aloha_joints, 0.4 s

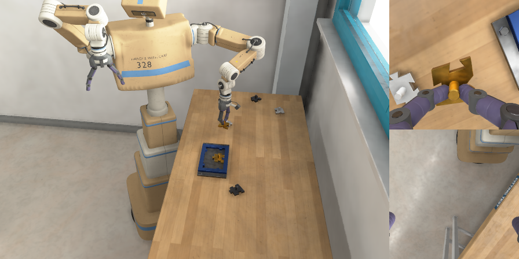R joints -24 146 60 113 -83 52 68, 304 -274 436, 0 0 -100, 0 100 0, 126, tips 0 -74 146, 0 74 147. L joints 87 47 -107 119 -74 -11 -72, 305 294 94, 0 -1 -100, 61 -80 0, 6, tips 0 12 146, 0 -11 146. Torso joints 628. Base. Camera 1637 -319 1186, -75 25 -62, 33 95 -1
[1.517, 0.820, -1.873, 2.085, -1.283, -0.198, -1.249, 0.05, 0.000, 0.012, 0.146, 0.000, -0.011, 0.146, -0.422, 2.555, 1.053, 1.967, -1.444, 0.909, 1.185, 1.00, 0.000, -0.074, 0.146, 0.000, 0.074, 0.147, 0.628, 0.000, 0.000, 0.000]

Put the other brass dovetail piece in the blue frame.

[1.545, 0.658, -1.898, 1.936, -1.251, -0.141, -1.551, 0.00, 0.000, -0.012, 0.134, 0.000, 0.023, 0.125, -0.425, 2.551, 1.054, 1.973, -1.440, 0.905, 1.191, 1.00, 0.000, -0.074, 0.146, 0.000, 0.074, 0.147, 0.629, 0.000, 0.000, 0.000]
